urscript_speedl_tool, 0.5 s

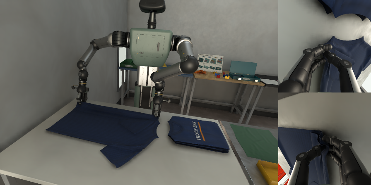R -439 601 1077, -6 94 -35, 18 35 92, 4, tips 0 -8 142, 23 3 144, 0 14 147, -23 5 145. L 164 603 957, -7 94 -35, -19 -35 -92, 1, tips 0 7 144, 23 10 140, 0 -12 148, -23 -1 145. Base. Camera 645, 3 41 91, 100 -6 0

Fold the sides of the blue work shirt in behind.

speedl(in_tool([-0.001, 0.011, 0.004, 0.00, 0.00, 0.00]), a=5) # right
rq_move(255) # right
set_thumb([0.000, 0.000, 0.000]) # right
set_index([0.000, 0.000, 0.000]) # right
set_middle([0.000, 0.000, 0.000]) # right
set_ring([0.000, 0.000, 0.000]) # right
speedl(in_tool([0.001, -0.013, 0.004, 0.02, 0.00, 0.00]), a=5) # left
rq_move(255) # left
set_thumb([0.000, 0.000, 0.000]) # left
set_index([0.000, 0.000, 0.000]) # left
set_middle([0.000, 0.000, 0.000]) # left
set_ring([0.000, 0.000, 0.000]) # left
set_base([0.000, 0.000, 0.000])
